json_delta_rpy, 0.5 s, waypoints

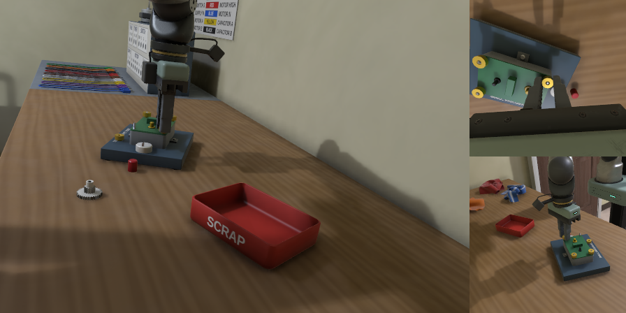R 620 285 72, 0 0 -100, 0 -100 0, 16. Camera 449 -385 256, 42 85 -32, 91 -40 14

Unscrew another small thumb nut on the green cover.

{"arm": {"rotation": {"roll": 0.0, "pitch": 0.0, "yaw": -0.2}, "grip": 0.29}}
